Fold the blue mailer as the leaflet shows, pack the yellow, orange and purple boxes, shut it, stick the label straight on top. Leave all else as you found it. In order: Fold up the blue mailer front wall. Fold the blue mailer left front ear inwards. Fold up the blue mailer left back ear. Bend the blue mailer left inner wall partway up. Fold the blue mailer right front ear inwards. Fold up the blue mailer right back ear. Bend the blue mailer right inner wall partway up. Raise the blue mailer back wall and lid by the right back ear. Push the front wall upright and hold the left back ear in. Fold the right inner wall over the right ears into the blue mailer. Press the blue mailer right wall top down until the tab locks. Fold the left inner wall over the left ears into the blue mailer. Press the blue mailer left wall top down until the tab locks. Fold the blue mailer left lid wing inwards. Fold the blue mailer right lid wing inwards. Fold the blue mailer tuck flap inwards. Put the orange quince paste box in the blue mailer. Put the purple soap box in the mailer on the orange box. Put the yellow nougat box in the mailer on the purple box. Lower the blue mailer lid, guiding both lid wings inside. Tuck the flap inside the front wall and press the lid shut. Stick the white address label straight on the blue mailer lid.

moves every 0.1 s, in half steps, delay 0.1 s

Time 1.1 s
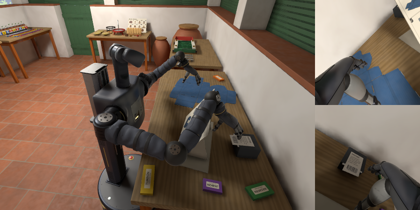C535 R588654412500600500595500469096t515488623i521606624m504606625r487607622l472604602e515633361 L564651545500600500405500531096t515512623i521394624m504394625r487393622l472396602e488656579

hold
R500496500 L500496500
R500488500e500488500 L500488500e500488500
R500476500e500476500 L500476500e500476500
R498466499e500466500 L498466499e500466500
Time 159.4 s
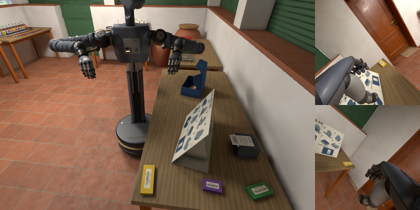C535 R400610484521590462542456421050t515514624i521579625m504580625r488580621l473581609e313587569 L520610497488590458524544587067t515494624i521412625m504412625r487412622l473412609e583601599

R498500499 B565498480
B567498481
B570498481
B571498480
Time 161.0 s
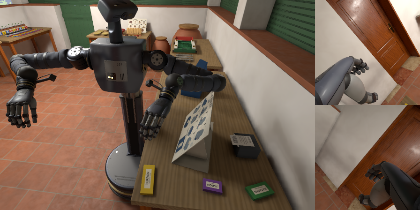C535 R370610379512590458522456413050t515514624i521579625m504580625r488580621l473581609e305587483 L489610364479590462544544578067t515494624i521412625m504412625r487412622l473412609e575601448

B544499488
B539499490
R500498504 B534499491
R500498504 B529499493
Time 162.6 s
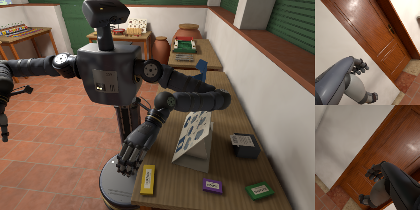C535 R359610355509590457517456412050t515514624i521579625m504580625r488580621l473581609e299587460 L477610333477590463548544576067t515494624i521412625m504412625r487412622l473412609e567601408

R579542511506478506500t500490500i500510500m500510500r500510500l500508500 L544538491510516487500t500510500i500490500m500490500r500490500l500493497
R594548513507474509500t500484500i500516500m500516500r500515500l500513498 L556546491510518487500t500516499i500486500m500482500r500486500l500488495
R594548513507474509500r500513500 L557544494512520488500t500515498i500488499r500485499
R593548515508474507500l500506497 L557540501512520488500i500494499
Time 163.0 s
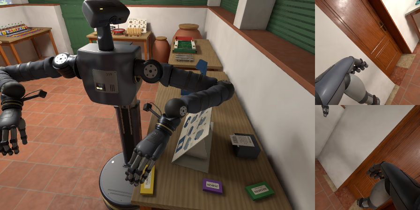C535 R375619358511592462533461414075t515502625i521592625m504592625r488592622l473593608e300593451 L486618332481594472560534572094t515507624i521399625m504398626r487400622l474404606e570593414

R590548516508474507500 L555540505509520489500i500496499l499494497
R591546514506474506500 L557542510509522489500t500501500
R593546515505474507500e536542426 L558542511511522490500l499497498
R593548515507476509500e542538425 L559542514510522492500
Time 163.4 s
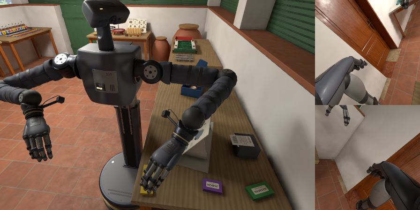C535 R396630361513594470552467421083t515498624i521596625m504596625r488596622l473593608e306603435 L499628333485597481574523564096t515513623i521394624m504394625r487393621l472396603e573583419

R592548512508476507500 L559542518507524492500
R591548514506474506500 L560540521507524492500
R590548516505474507500 L560542524509524493500
R593546515507474509500 L561542526507526492500
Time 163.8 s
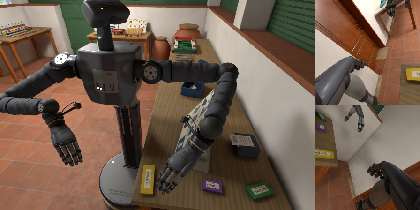C535 R416641364512596477568475431083t515498624i521596625m504596625r488596622l473593608e316612419 L513637337488599490585515551096t515512623i521394624m504394625r487393621l473399604e573576422

R593546515508474507500 L561544526507526492500
R591546514506476506500 L563546527506526494500
R591548514506476506500e574520448 L563548530506528494500
R593548515508474507500 L564548533504528493500
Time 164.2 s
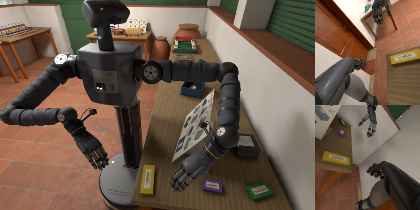C535 R437651368511598484581482445083t515498624i521596625m504596625r488596622l473593608e332620406 L527647344492600496594509533096t515512623i521394624m504394625r487393621l473399604e573576422

R593546515505474507500 L562550532503528495500
R591546514505476507500 L563550530503528495500
R591548514508476507500 L565552531503530495500
R591546514506474506500 L564554533500530496500
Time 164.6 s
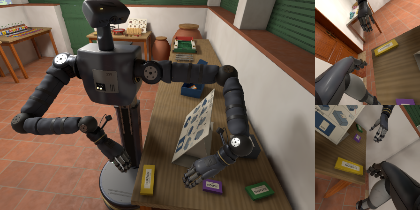C535 R458662371507599491592490461083t515498624i521596625m504596625r488596622l473593608e350623395 L542658351495600500599505512096t515512623i521394624m504394625r487393621l473399604e573579421

R591546514506474506500 L564554533500530496500
R593546515506476506500 L564556533500532496500
R590546516506476506500 L563558530500530496500
R578540513504478505500 L557552526498526496500
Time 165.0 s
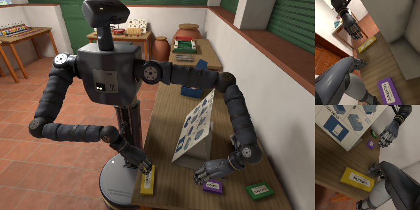C535 R479673374503600497598497479083t515498624i521596625m504596625r488596622l473593608e372625390 L556671358498600501599502488096t515512623i521394624m504394625r487393621l473399604e573586419

R561530510504484505500 L543542521498522496500
R534516506502492501500 L522522513499512497500
hold
hold
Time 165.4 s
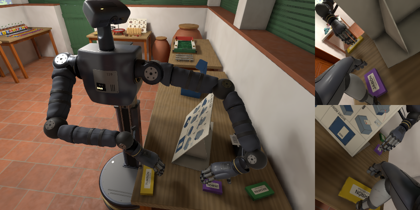C535 R490679376500600500599500490083t515498624i521596625m504596625r488596622l473593608e387625389 L565679361499600500597501476096t515512623i521394624m504394625r487393621l473399604e572593418

R497498501500500500500
hold
R499502495e499492495 L499506497r500502500l499498499
R488514472500494500500 L494528494500498500500t500495502i500503501m500501500
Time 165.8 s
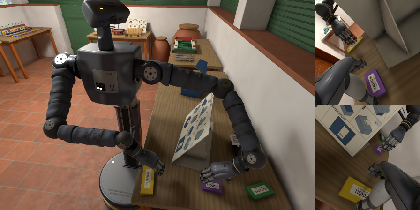C535 R490678376500600500599500490083t515498624i521596625m504596625r488596622l473593608e387625389 L564679361500600500597500476096t515512623i521394624m504394625r487393621l473399604e572593418

R478528455500490500500t500501500i500499500r500497500l499502500 L487550490500494500500t500497501m500503500r500504500l499500500
R483532465t501505501i500497501m500498500 L489550491t500497501i500504501m500505500
R494532487t500504500i500496500m500497500r500497500l499499501 L496536495t500496501m501500500r500505500l500503501
R500530500i500498500m500499500r500497500 L500520500t500491502i500504501m501500500
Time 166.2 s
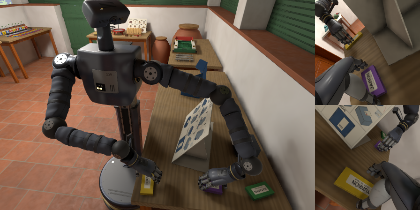C535 R486684369500600500600500494078t515501625i521594626m504595625r488594622l472595607e386625389 L562688359500600500598500479096t515509624i521398625m504398625r487398621l472401605e570600416

R501528503500500500500t500506500i500497500m500499500r500495500l500496502e505522515 L501508503t500496500i500505500m500505500r500505500l500501501
R499520502t500504500i500495500m500495500r500495500l500496501 Lt500498499m500505500
Rt500504500r500495500l500497501 Lt500505499m500505500
R498502499t500502500i500496500m500495500 Lt500498500m500501500
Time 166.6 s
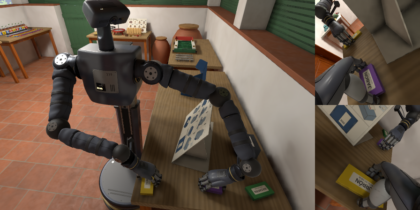C535 R486690369500600500600500494068t515506625i521588626m504591625r488588622l472589609e387629392 L562690360500600500598500478086t515503625i521404626m504401625r487403621l473403606e569602415

Rt500504500i500495500m500495500r500495500l500495500 Lt500491501i500504501m500502500r500504500l500503502
Rm500495500r500495500l500496500 Lt500485501i500506501m500503500
Rt500504500i500495500m500495500r500495500l500497500 Lt500503500i500499500m500505500r500501500
Rt500504500i500495500m500495500r500495500l500496500 Lt499502500m499500500r500502501
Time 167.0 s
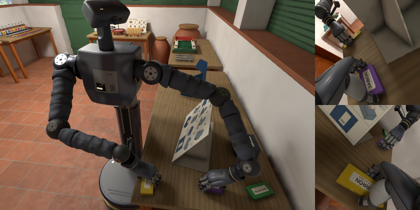C535 R486690369500600500600500494059t515510625i521583625m504585625r488583622l473585609e387629392 L563690360500600500598500478082t516501625i521404626m504404625r487405621l473407608e569602415

Rt500504500i500495500m500495500r500495500 Lt500495500i500502500l499499500
Rt500499500i500501500m500495500r500501500l500496500 Lt500488501i500505501m500502500r500502500
Ri501500500m501500500r499500500l500496500 Lt500486501i500506501
Rt500506500i500497500m500500499r500499500 Li500506501
Rt500512499i500494499m500499499 Li500507501m500503500r501504501
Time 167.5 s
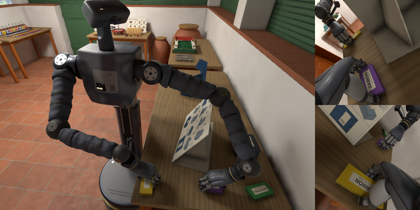C535 R486690369500600500600500494057t515509625i521581626m504580625r487581622l473578610e387629392 L563690360500600500598500478081t516501625i521404626m504404625r487405621l472407608e569602415

Rt501515498i500493499m500497499
R500496500m500497500r500498500 L500496500
R500478500t500513499i500492499m500495500l500499500 L500478500r500502500
R494458499500502500500 L496458500501498498500
R460448497498510496500r500497499 L482444492503488499500
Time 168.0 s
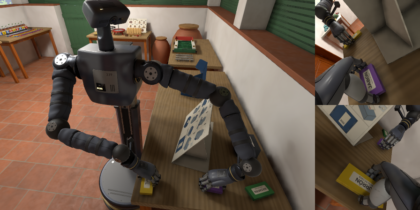C535 R486688369500600500600500494053t516512624i521580625m504580625r487580622l473577609e387628391 L563688360500600500598500478081t516501625i521405626m504404625r487405622l472407608e570601416

R422446494495520493500 L467436481506476501500
R407444489493526491500 L456436476506472501500
R407446489495528493500 L450440475505472503500
R408448490495526493500 L450444475503472502500
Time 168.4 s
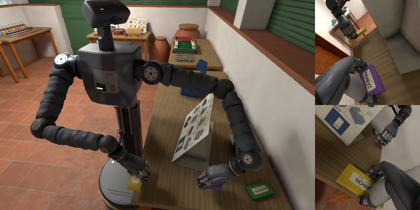C535 R473676368504600496598495481053t516512624i521579625m504579625r487579621l473576609e369626391 L556675356499600504600501493081t516501625i521405626m504404625r487405622l472407608e572592418

R410448491494526494500 L451448473502474504500
R410448491494526494500 L445452475501474503500
R410448491494526494500 L441452475499472502500
R408448490492526493500 L439452474498474503500
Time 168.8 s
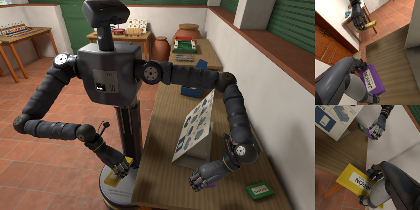C535 R453665365508599490592489461053t516512625i521579625m504579625r487579621l473576609e348625397 L545664351497600506599503514081t516501625i521405626m504404625r487405622l472407608e573585419

R408448490493524491500 L436454474497474505500
R410448491495524493500e424472546 L436456474495474504500
R412448492494526494500e429468546 L435458476495474504500
R410446491494526494500 L433456477495474504500
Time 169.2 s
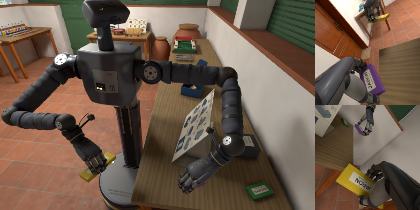C535 R432653363512598483581481445053t516512625i521579625m504579625r487579621l473576609e330621408 L530653345493600502594505534081t516501625i521405626m504404625r487405622l472407608e573580421

R410448491495526493500 L433456477493476505500
R410448491495526493500 L432456478491476507500
R410448491492526493500 L432456481491476507500
R411448490492526493500 L431454483490476508500
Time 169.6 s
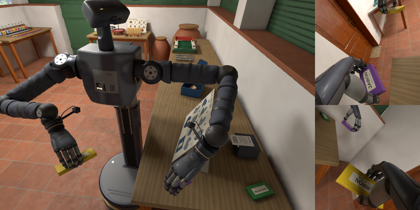C535 R412641361513596476567474431053t516512625i521579625m504579625r487579621l473576609e316614421 L515644339490599496585511551081t516501625i521405626m504404625r487405622l472407608e573579421

R411448490494526494500 L431452483489476510500
R410448491495526493500 L433450484488476509500
R410448491493526491500 L434448487488476509500
R411448490492526493500 L434444489488476512500
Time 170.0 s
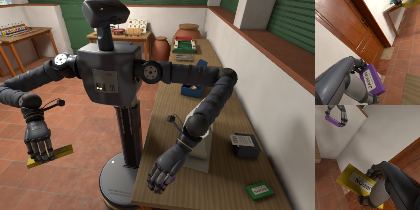C535 R392630358513594469550467420053t516512625i521579625m504579625r487579621l473576609e306605436 L500633335485598486574520564081t516501625i521405626m504404625r487405622l472407608e573582419

R411448490494526494500 L437442493486476513500
R411448490495526493500 L440440495486478513500
R413448491493526491500 L444438497485478514500e482544467
R423454492494522494500 L452444499486480513500e482538467
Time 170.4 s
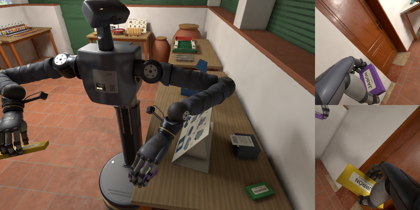C535 R372618356511592462531460414053t516512625i521579625m504579625r487579621l473576609e301595451 L485620333480594473560533573081t516501625i521405626m504404625r487405622l472407608e571591414

R440464495496518495500 L462454501489486510500
R467480497497510498500 L481474501494492506500
L496492500
hold
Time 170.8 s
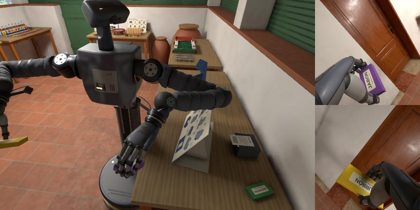C535 R359610355509590457518456412053t516512625i521579625m504579625r487579621l473576609e299588459 L477610333477590463548544576081t516501625i521405626m504404625r487405622l472407608e567598408

hold
Lt498488501i500506501m500503500r501503500
hold
hold
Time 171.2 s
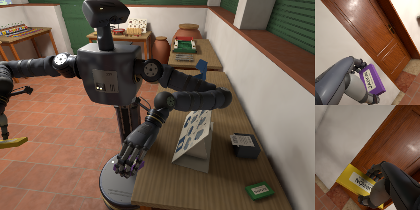C535 R359610355509590457518456412053t516512625i521579625m504579625r487579621l473576609e299588459 L477610333477590463548544576081t516501625i521405626m504404625r487405622l472407608e567599408

R500498500 L502500501
Rt499514498r500498500
Lt501488501
L499500502
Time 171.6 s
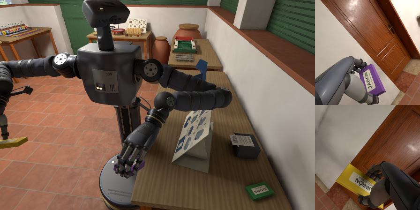C535 R359610354509590457518456412053t515512624i521579625m504579625r487579621l473576609e299588459 L477610333477590463548544576081t515501625i521405626m504404625r488405621l472407608e567598408

hold
B498500502
B493500506
B486500512
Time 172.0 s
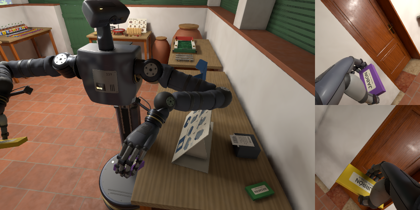C535 R359610354509590457518456412053t515512624i521579625m504579625r487579621l473576609e300588459 L477611333477590463548544576081t515501625i521405626m504404625r488405621l472407608e568599409

B478500518
B470499525
R503496506 L503496506 B463499531
B456499535
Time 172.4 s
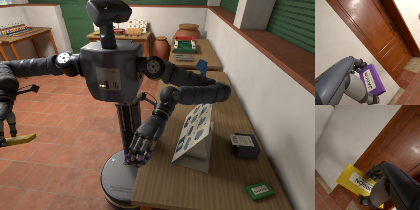C535 R366611359511590458523456413053t515512624i521579625m504579625r487579621l473576609e302588461 L485611344479590462544543579081t515501625i521405626m504404625r488405621l472407608e572599425

B451498539
B446498544
L501498505 B441498547
B437497550
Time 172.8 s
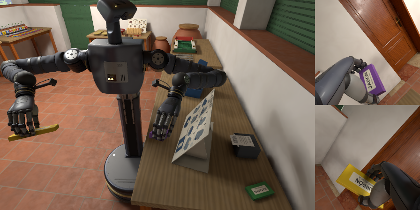C535 R383610372516590459534456417053t515512624i521579625m504579625r487579621l473576609e306589465 L503611372484590460534543583081t515501625i521405626m504404625r488405621l472407608e579598463

B435497554
R501498503 B433496554
B431496555
B430496555
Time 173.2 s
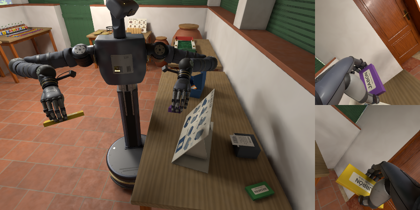C535 R402610393523590462547456423053t515512624i521579625m504579625r487579621l473576609e311589472 L521611413491590457520544588081t515501625i521405626m504404625r488405621l472407608e581598515

B431496554
B433496554
B435497552
B437497549
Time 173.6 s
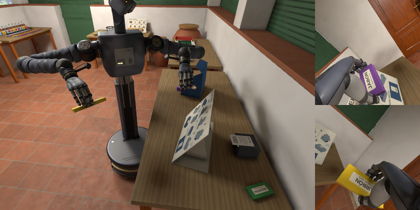C535 R419610419529590467560456433052t515512624i521579625m504579625r487579621l473576609e315589480 L532611459498590456504544590081t515501625i521405626m504404625r488405621l472407608e573598569

B441497547
L498498499t501488501i499505500r500504501 B446497544
B451498538
B457498533
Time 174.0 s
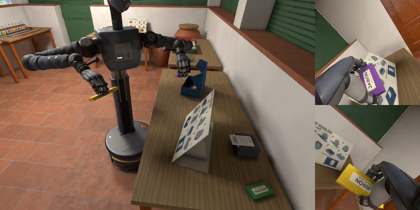C535 R429610443534590471569456443052t515512624i521579625m504579625r487579621l473576609e318589487 L535610499505590456491544589081t516501625i521405626m504405625r488405622l472407608e559598614

R498500496 Lr500502500 B463498529
B470499524
Rt501514499i500493500m500496499 B478499516
L500500496 B485499511
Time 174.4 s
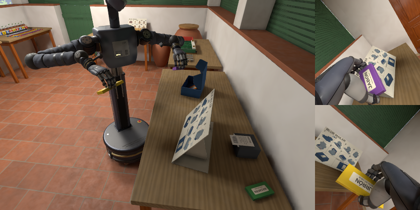C535 R433610459536590475574456449052t515512624i521579625m504579625r487579621l473576609e318589492 L533610525509590457482544588081t517501625i521405626m504405625r487405622l472407608e546598642

R500502496 B493499507
R500502496 B499499506
Lt499488501i500505501 B504499513
L501502498 B507499525
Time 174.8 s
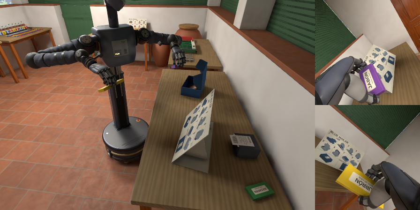C535 R433610462537590476575456451052t516511624i521579626m504579625r487579621l473576609e318588494 L532610530510590457481544588081t517501625i521405626m504405625r487405622l472407608e543598647

L502500501 B509500538
R503498502 L502500504 B511500548
R505498503 B514500556
B517500563
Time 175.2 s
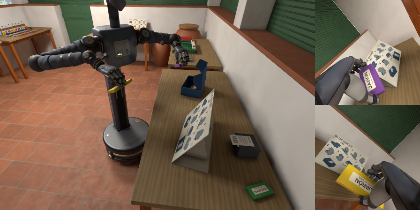C535 R449610461539590479579456458052t516511624i521579626m504579625r487579621l473576609e331588482 L541610539514590459472544586081t516501625i521405626m504405625r487405622l472407608e540598657

L503500499t498488501 B519501570
B520501576
L501500503 B521501580
B521501583
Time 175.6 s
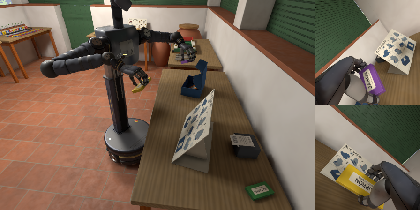C535 R480610465542590487586456474052t516511624i521579626m504579625r487579621l473576609e360589462 L555610559522590462456543579081t516501625i521405626m504404625r487405622l472407608e532598675

R501498503 B521502584
B521502582
B521501577
B519501571
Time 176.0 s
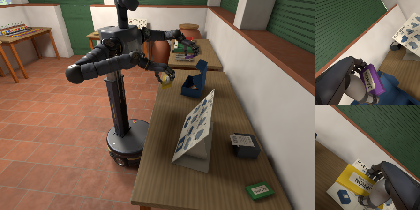C535 R517610478544590498590456496052t516511624i521579626m504579625r487579621l473576609e401589447 L566611587530590468439544566081t515501625i521405626m504404625r487405622l472407608e516598694

B517501566
B515501558
R495496501 B513501548
R496498500 L498498499 B511501537
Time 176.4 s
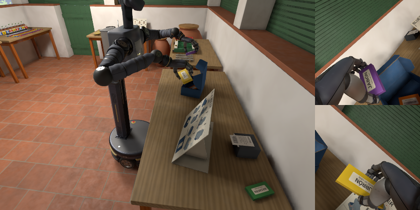C535 R543610495543590506589456513052t516512624i521579626m504579625r487579621l473576609e435589442 L571611611535590475427544553081t515501625i521405626m504404625r487405622l472407608e500598706

B508500525
R498500496 L499498497 B504500514
R496498495 L498498496
hold
